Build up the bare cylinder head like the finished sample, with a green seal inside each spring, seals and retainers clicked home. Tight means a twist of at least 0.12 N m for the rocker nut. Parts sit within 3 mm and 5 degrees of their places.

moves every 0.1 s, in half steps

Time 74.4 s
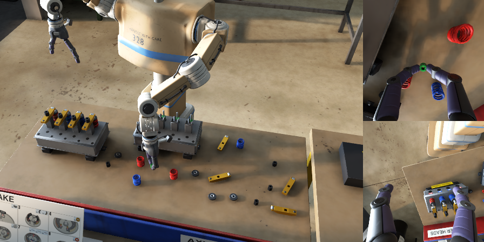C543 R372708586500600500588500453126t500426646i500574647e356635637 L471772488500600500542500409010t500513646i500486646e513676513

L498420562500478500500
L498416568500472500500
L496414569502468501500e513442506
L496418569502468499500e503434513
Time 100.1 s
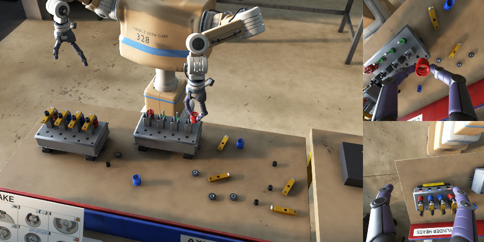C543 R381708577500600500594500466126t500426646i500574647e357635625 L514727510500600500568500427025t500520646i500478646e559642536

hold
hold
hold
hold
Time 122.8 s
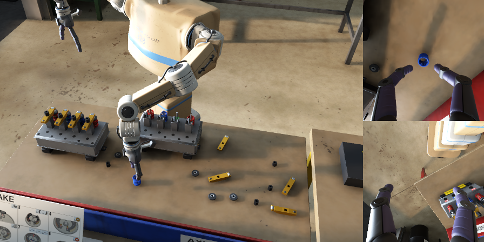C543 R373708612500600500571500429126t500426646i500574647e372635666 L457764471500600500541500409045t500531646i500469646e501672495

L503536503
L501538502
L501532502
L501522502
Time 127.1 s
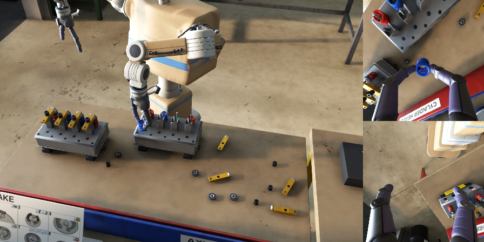C543 R373708612500600500571500429126t500426646i500574647e373635666 L463726499500600500564500424025t500520646i500478646e517641501

B465518502
B456523503
B456523503
B461520502
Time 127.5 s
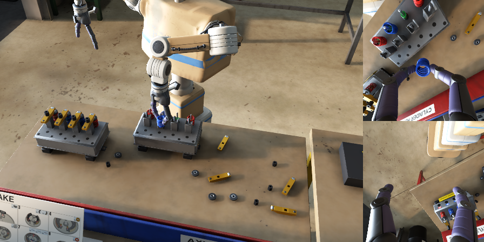C543 R393708618500600500571500430126t500426646i500574647e391635672 L484726505499600499565500424025t500520646i500478646e536641506

B473514501
hold
hold
hold
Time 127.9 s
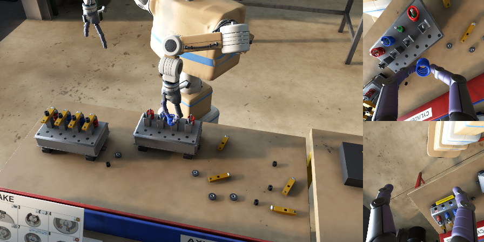C543 R399708619500600500571500430126t500426646i500574647e398635673 L491727507500600500565500424025t500520646i500478646e543642509

hold
hold
hold
hold
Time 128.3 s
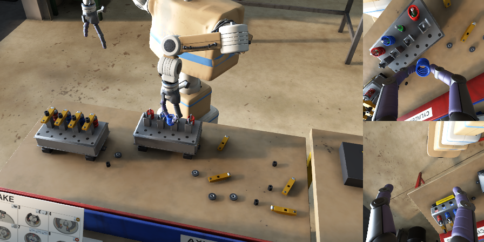C543 R400708620500600500572500430126t500426646i500574647e398635673 L491726507500600500565500424025t500520646i500478646e543641509

hold
L503496511
L508496525500498500500
L511496542500494500500
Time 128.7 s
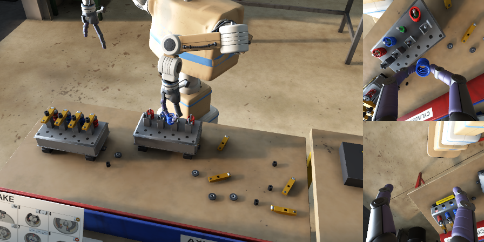C543 R399708619500600500571500430126t500426646i500574647e398635673 L491726508500600500565500424025t500520646i500478646e544641509

L513496558500492500500
L516500571502492501500
L516506577502492501500
L516514577502490501500
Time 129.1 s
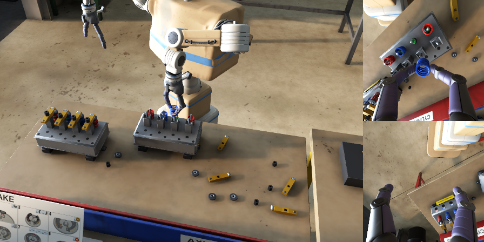C543 R399708620500600500571500430126t500426646i500574647e398635673 L494727522500600500570500428025t500520646i500478646e544641509

L515522575502490499500
L512528553501494498500e475506501
L509530534500496500500e477508502
L505520518502496501500
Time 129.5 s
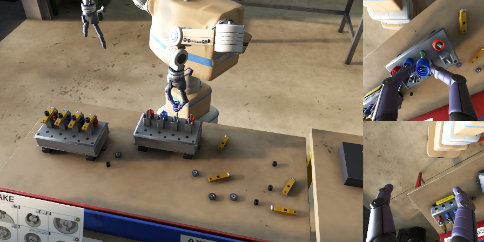C543 R399708620500600500571500430126t500426646i500574647e398635673 L496733534500600499573499432025t500520646i500478646e539642510

hold
L504500501
hold
hold
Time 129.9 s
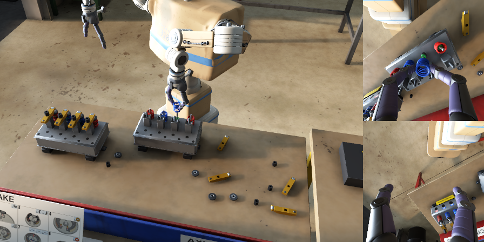C543 R399708620500600500571500430126t500426646i500574647e398635673 L496734535500600500574500433025t500520646i500478646e539643509

hold
hold
hold
L502498501
hold
L504498501
L504498501
hold
L502498501
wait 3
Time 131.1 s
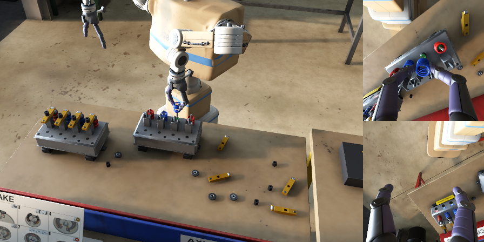C543 R399708620500600500571500430126t500426646i500574647e398635673 L496734535500600500574500433025t500520646i500478646e539643509

L502502501
L504506501
L504510501
L502514501
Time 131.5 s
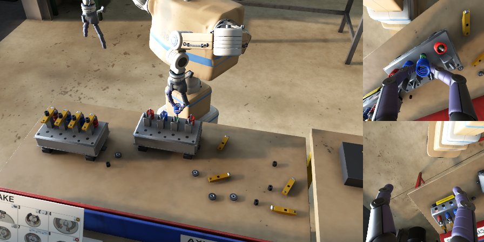C543 R399708620500600500571500430126t500426646i500574647e398635673 L497736535500600500574500433025t500520646i500478646e539644509

L502524501
L502532501
L503538503
L501538502
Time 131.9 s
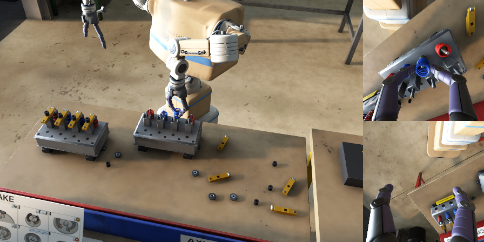C543 R399708620500600500571500430126t500426646i500574647e398635673 L497744535500600500574500433025t500520646i500478646e536649507

L501538502
L502536501
L502524501
L502512501
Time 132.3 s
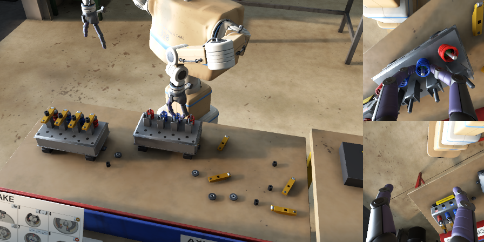C543 R399708620500600500571500430126t500426646i500574647e398635673 L496751535500600501574500433025t500520646i500478646e533654506

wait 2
L502498501
hold
Lt500489497i500518494
Lt500496499i500506498
Lt500501500i500499500
Lt500503500i500497500
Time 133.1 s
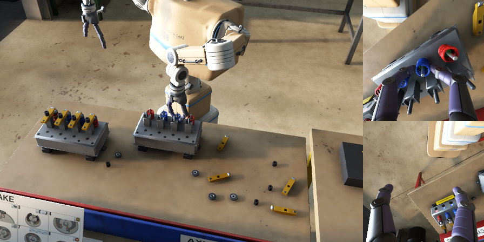C543 R399708620500600500571500430126t500426646i500574647e398635673 L496751535500600500574500433028t500522646i500477646e533654506

Lt500505500i500495500
Lt500507500i500495500
Lt500505500i500497500
Lt500502500
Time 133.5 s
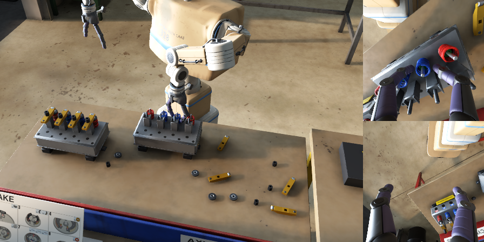C543 R399708620500600500572500430126t500426646i500574647e398635673 L496751535500600500574500433040t500529646i500472646e533654506

L504496501
L504486501
L502470499
L504448493
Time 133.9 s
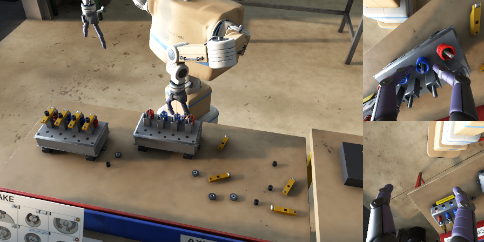C543 R399708620500600500571500430126t500426646i500574647e398635673 L497747534500600500574500433039t500528646i500472646e534653506

L509430484e537452510
L516424463500502500500
L525430440
L532458422500504500500
